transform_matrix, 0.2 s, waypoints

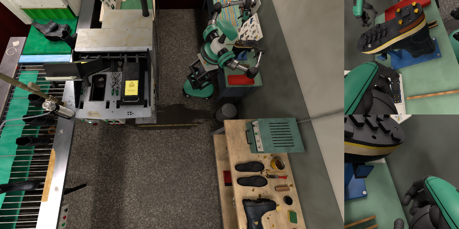R 535 -208 990, 1 1 -100, 91 42 1, 13, tips 18 27 106, 18 67 108, 6 44 74, -10 40 66, -22 39 60. L 492 241 1125, -1 24 -97, -2 97 24, 71, tips 15 12 123, 15 -104 124, 6 -43 74, -10 -40 66, -21 -39 59. Base. Camera -930 -908 2448, 11 25 -96, 93 -38 1
right matrix: -0.419 0.908 0.011 0.535 0.908 0.419 0.011 -0.208 0.006 0.015 -1.000 0.990; gripper: 0.013; thumb: 0.018 0.027 0.106; index: 0.018 0.067 0.108; middle: 0.006 0.044 0.074; ring: -0.010 0.040 0.066; little: -0.022 0.039 0.060
left matrix: -1.000 -0.016 -0.008 0.492 -0.018 0.971 0.240 0.241 0.004 0.240 -0.971 1.125; gripper: 0.071; thumb: 0.015 0.012 0.123; index: 0.015 -0.104 0.124; middle: 0.006 -0.043 0.074; ring: -0.010 -0.040 0.066; little: -0.021 -0.039 0.059
base: 0.000 0.000 0.000

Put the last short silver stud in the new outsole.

right matrix: -0.420 0.908 0.002 0.541 0.908 0.420 0.003 -0.251 0.002 0.003 -1.000 0.951; thumb: 0.018 0.028 0.106; middle: 0.006 0.043 0.073; little: -0.021 0.039 0.060
left matrix: -1.000 -0.016 -0.008 0.492 -0.017 0.971 0.240 0.241 0.004 0.240 -0.971 1.125; index: 0.016 -0.105 0.124; little: -0.021 -0.040 0.059
